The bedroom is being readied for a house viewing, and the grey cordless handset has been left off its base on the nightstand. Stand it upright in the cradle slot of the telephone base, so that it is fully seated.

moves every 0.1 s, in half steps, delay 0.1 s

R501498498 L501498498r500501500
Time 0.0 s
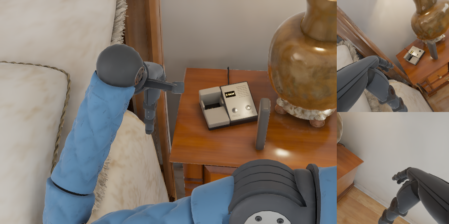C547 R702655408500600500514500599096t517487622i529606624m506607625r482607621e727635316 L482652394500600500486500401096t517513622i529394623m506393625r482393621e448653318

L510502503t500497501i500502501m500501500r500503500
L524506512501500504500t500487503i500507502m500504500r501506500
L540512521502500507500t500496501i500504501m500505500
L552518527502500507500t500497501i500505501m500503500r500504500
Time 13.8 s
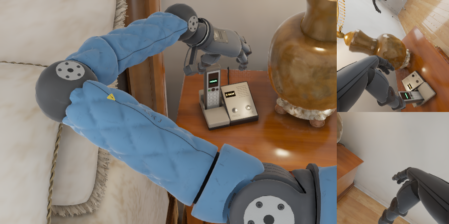C547 R702655408500600500514500599096t517487622i529606624m506607625r482607621e727635317 L521665436493593537402500481081t517502624i528405625m506405624r483404621e456604356

hold
hold
hold
hold
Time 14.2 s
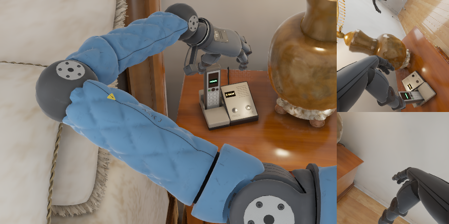C547 R702655408500600500514500599096t517487622i529606624m506607625r482607621e727635317 L521665436493593536402500481081t517502624i528405625m506405624r483404621e456604356

hold
hold
hold
hold
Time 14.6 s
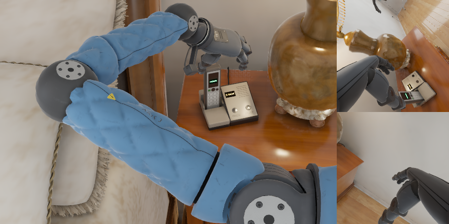C547 R702655408500600500514500599096t517487622i529606624m506607625r482607621e727635316 L521665436493593536402500481081t517502624i528405625m506405624r483404621e456604356

done
